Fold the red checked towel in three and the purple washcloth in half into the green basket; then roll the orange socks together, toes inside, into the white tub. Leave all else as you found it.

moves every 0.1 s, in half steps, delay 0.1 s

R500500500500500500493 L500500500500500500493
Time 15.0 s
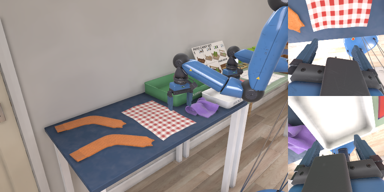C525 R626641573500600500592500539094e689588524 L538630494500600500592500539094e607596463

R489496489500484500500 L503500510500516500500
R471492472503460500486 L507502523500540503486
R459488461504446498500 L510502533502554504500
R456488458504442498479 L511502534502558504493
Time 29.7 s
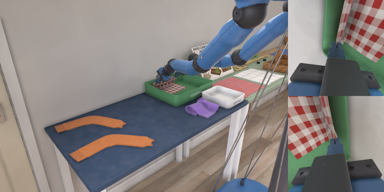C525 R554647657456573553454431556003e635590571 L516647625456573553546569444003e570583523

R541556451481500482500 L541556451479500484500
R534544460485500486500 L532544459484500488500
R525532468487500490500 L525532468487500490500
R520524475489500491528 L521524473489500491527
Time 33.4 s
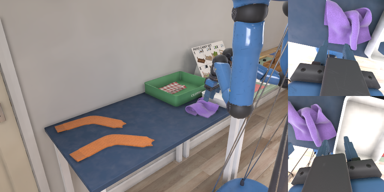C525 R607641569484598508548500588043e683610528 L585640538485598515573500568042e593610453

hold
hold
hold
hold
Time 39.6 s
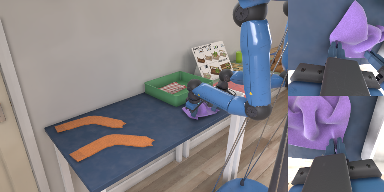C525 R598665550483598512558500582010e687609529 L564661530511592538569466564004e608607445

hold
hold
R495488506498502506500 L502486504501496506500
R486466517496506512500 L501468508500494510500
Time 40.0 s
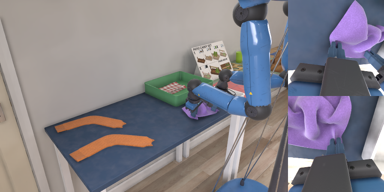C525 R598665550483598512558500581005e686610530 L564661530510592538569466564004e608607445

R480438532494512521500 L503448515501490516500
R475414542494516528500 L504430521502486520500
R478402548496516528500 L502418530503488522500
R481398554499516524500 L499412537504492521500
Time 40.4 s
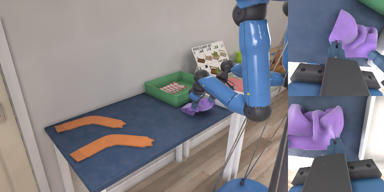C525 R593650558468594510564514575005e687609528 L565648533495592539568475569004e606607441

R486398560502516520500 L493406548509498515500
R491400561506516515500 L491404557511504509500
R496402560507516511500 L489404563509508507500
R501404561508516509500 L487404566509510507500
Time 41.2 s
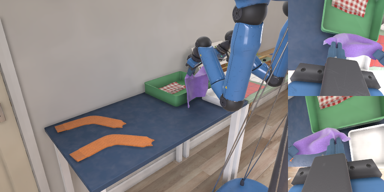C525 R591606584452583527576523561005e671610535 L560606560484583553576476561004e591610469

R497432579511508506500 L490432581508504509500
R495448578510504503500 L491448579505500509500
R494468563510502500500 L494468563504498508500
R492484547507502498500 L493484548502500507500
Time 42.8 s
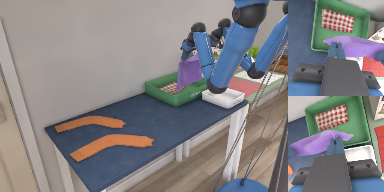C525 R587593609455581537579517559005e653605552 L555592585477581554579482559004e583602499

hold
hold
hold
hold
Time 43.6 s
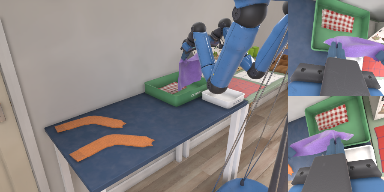C525 R587592609455581537579517559005e653605552 L555592585477581554579482559004e583602499

hold
hold
hold
hold
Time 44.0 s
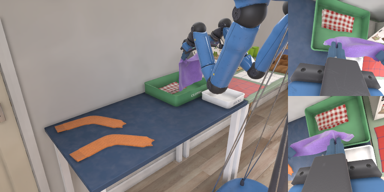C525 R587592609455581537579517559005e653605552 L555592585477581554579482559004e583602499

hold
hold
hold
hold
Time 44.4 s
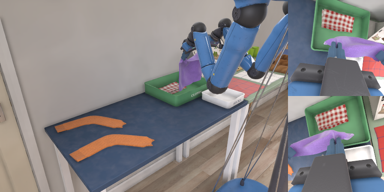C525 R587592609455581537579517559005e653605552 L555592585477581554579482559004e583602499

hold
hold
hold
hold
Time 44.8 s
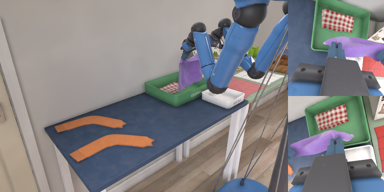C525 R587592609455581537579517559005e653605552 L555592585477581554579482559004e583602499

hold
hold
R501538498497500490500 L501538498490502500500
R502576497494498482500 L502576497480504500500
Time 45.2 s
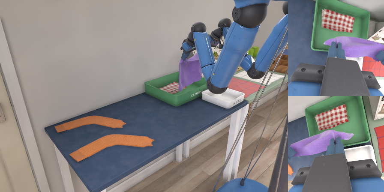C525 R587593609455581537579517559005e653605552 L555593585477581554579483559004e583602499

R502590494490498480500 L504590495477504497500
R502586497490498480500 L505588496477502497500
R494582508496498479500 L497582508479502501500
R482576519499498482500 L484576521482502504500
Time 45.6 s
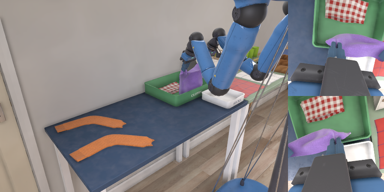C525 R588613608468590530580508559005e656606549 L556613584480590539580492560004e585603496

R471566533499500484500 L471566533485500503500
R462558546499500489490 L462558546488500503500
R457552552496500492500 L458552551493500499500
R458550554495500494500 L457550552494500498500
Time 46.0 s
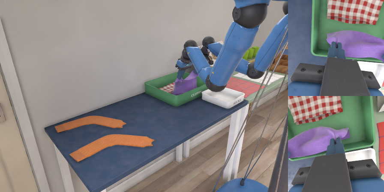C525 R581628616478593529580500560005e651604552 L549628593479593529580500560004e583600502

R458548554494500495500 L455548554494500495500
R457546552494500495500 L457546552494500495500
R457546552495500496500 L455546551494500495500
R462548546494500495500 L462548546494500495500
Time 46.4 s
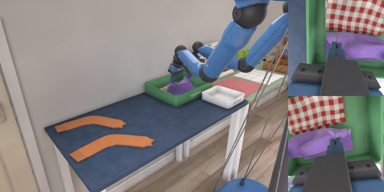C525 R571639628483596524580499560005e642598561 L540639604482595524580500560004e577593513

R493550509489500494500 L493550509491500493500
R526552470485500491500 L525552468486500489500
R545554446483500486500 L543552448483500486500
R546548444483500486500 L546548444483500486500
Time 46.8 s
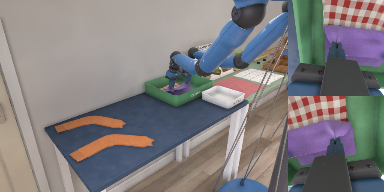C525 R571651628489598514580500560005e637593566 L540651604489598515580500560004e573587520

R540544452484500488500 L538544451483500489500
R531538463486500489500 L531538461485500491500
R523532470487500490500 L523532470487500490500
R518522476491500493535 L518522476491500493536
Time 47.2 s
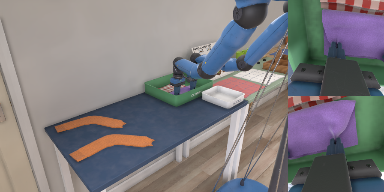C525 R580661618498600503580500560005e640596563 L548660594498600503580500560004e575589517

R516510489 L505510484
R513502500 L496502489
R514500505 L490498490
R511500509 L489498491
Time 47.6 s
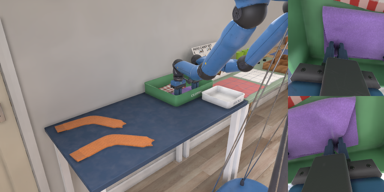C525 R583663616500600500580500560022e642597563 L549662591500600500580500560022e575590516

R510500510 L489500494498500499500
R508498509 L491500493
R506498505
hold
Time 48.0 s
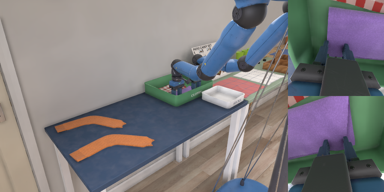C525 R585662618500600500580500560040e643597563 L546662589500600500580500560040e574591515

L500498500
hold
R500492500 L499490502502500501500
R498448506506500505500 L493448502508500506500
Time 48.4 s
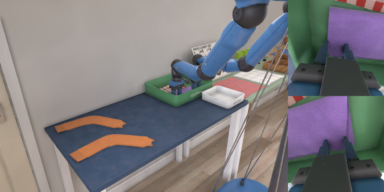C525 R585662618500600500580500560040e643597563 L546662589500600500580500560040e574591515

R496402512514500511500 L485402506514500511500
R489384511521500516500 L469386507521500516500
R479394501523498516500 L452394506524500518500
R462430473517484514500 L421430494523502516500
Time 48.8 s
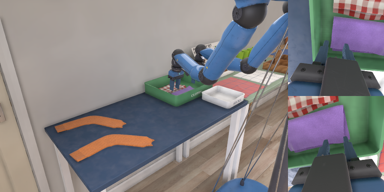C525 R583642620491599512580500560040e645599561 L541642590491599512580500560040e575595510

R450470444508470509500 L391470484520504513500
R442494427505464506500 L376494477517504514500
R442502422504466505503 L376500474517504514500
R444504419504468505500 L380502472516504512500
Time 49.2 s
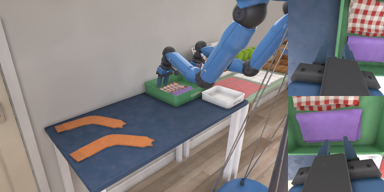C525 R572636608481597516565501576040e646601554 L518635587481594527582500557040e570597504

R446502420504468505500 L381502473516502512500
R447504418504468505500 L381502473516502512500
R449506422504468505500 L387502476516502512500
R468504453502480504500 L429500483509502507500
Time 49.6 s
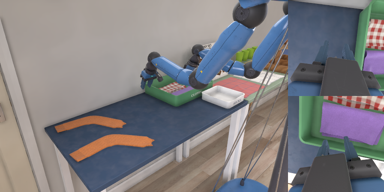C525 R560637590474596513545500590043e644602548 L492636581474589539583500556040e561596500

L475500493
L499498502502500501500
hold
R502498501
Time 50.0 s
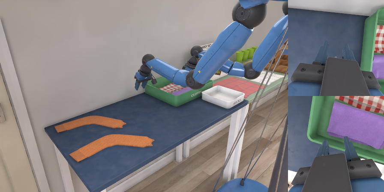C525 R557637586472595512539500592043e644603546 L486636579473587542584500555040e558595499

hold
hold
R498498499
hold
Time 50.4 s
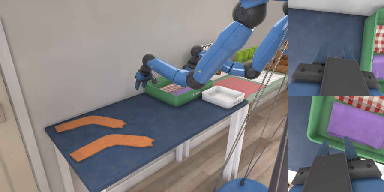C525 R557637586472595512539500592043e644603546 L486636579473587542584500555040e558595499

hold
hold
R500496500 L501496498
R500484500e499484502 L500484500e500484500
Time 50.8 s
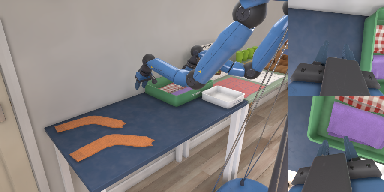C525 R557637586472595512539500592043e644602546 L486636580473587542584500555040e558595499

R500472500e500472500 L500472500e500470500
R500472500e500470500 L500472500e500470500
R503486500e500484500 L501486498e500484500
hold
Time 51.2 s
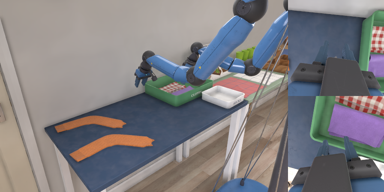C525 R557631586472595512539500592043e643598547 L486631580473587542584500555040e558590499

R500500500
hold
hold
hold
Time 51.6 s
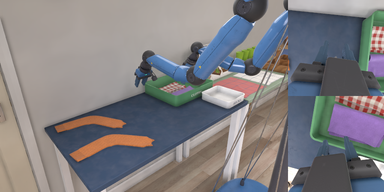C525 R557632586472595512539500592043e644597547 L486631580473587542584500555040e558590499

B500503500
B501509500
B502516500
B502523500
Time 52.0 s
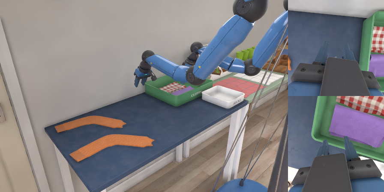C525 R556631585471595512539500592043e642597546 L484631578472587542584500555040e556590498

B503530500
B503537500
B504542500
B504547499
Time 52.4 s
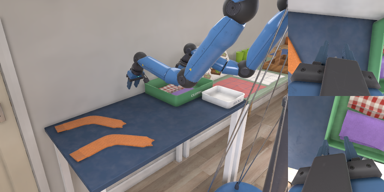C525 R543632577472595512539500592043e632597538 L472631570472587542584500555040e546590490

B505552499
B505556500
B506559500
B506561500
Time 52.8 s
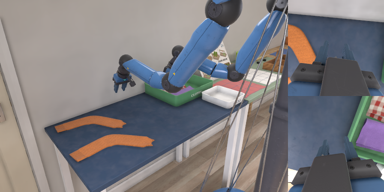C525 R524631564472595512539500592043e613597526 L453631557472587542584500555040e527590478

B506563500
B506564500
B506563499
B506562499
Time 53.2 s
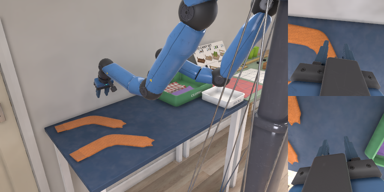C525 R500631548472595512540500592043e590597510 L429631541473587542584500555040e504590462

B505560500
B505558500
B505554500
B505550500
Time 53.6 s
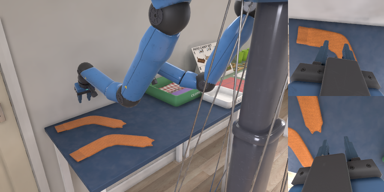C525 R479631533472595512540500592043e568597495 L407631527473587542584500555040e482590447

B504545500
B504540499
B503534499
B503527500
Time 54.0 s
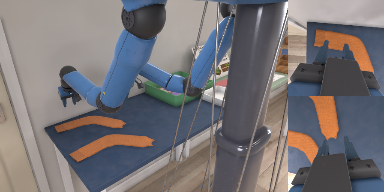C525 R463631522472595512540500592043e551597484 L391631516473587542584500555040e465590436

B502520500
B501513500
B500506500
hold
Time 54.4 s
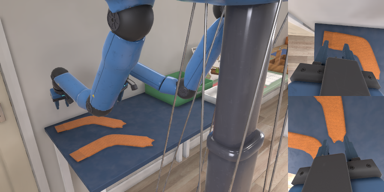C525 R456632518472595512540500592043e543597478 L384631512473587542584500555040e457590431

hold
hold
hold
hold
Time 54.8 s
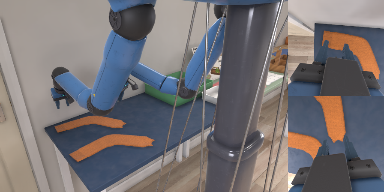C525 R457631518472595512540500592043e543597478 L385631512473587542584500555040e457590431

hold
hold
hold
R489544507 L491542505505500504500
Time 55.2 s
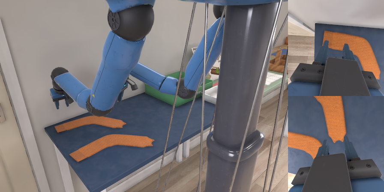C525 R456631518472595512540500592043e542597478 L385631512473587542584500555040e457590431

R476588512 L477586510511500509500
R472606513 L471606511514498508500
R471602511 L471600511514498508500
R481586508500498503500 L481586505509500507500
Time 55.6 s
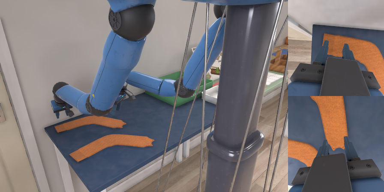C525 R452650520472595512540500592043e541596479 L380649514468582548583500555040e456589430

R491568505 L490568503506500505500
R496548502 L497548500
R500532500 L500532497
R500516500 L500516497
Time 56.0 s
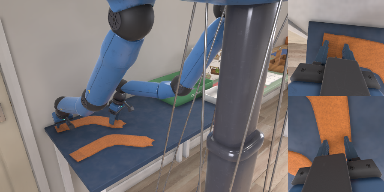C525 R449664521471595512539501592043e538595481 L378663515466579551583500555040e452586433

R500504500500500500490 L501506498500500500488
R500502500501500498490 L506504502
R497502500500500500490 L509504505500500500490
R496502502 L511502506
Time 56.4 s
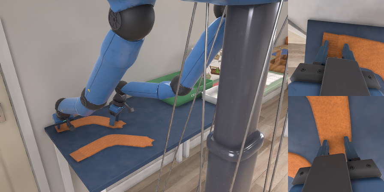C525 R449665521471595512539500592043e537594481 L379664515466578552583500555039e451585434

R496502502 L512502507498500499490
R496502502500500500490 L511504509498500499490
R496502502500500500490 L509504507500500500490
R496502502500500500490 L508502503500500500490
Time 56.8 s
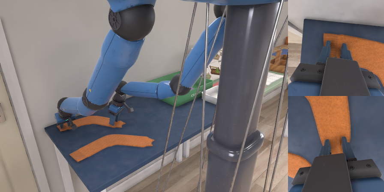C525 R449665521471595512539500592032e537594481 L381664516466579551583500555029e452585434

R499502502500500500490 L504502501500500500490
R499502502500500500490 L500504500500500500490
R500502500500500500492 L499502502500500500494
R500502500500500500494 L500502500498500499495
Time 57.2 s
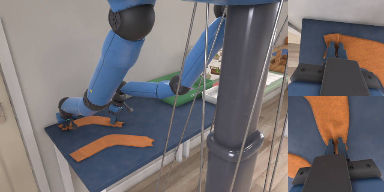C525 R448665522471595512539500592007e536594481 L381664517465578552583500555005e453586434

hold
R500502500500500500495
hold
hold
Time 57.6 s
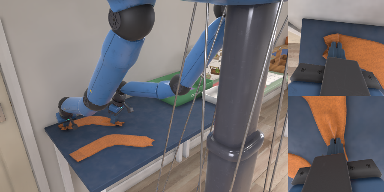C525 R448665522471595512539500592003e536594481 L382664517466579551583500555004e453586434

hold
R501488498 L501488498
R504470495 L504472495
R511450489 L509450489
R522438482 L518436476
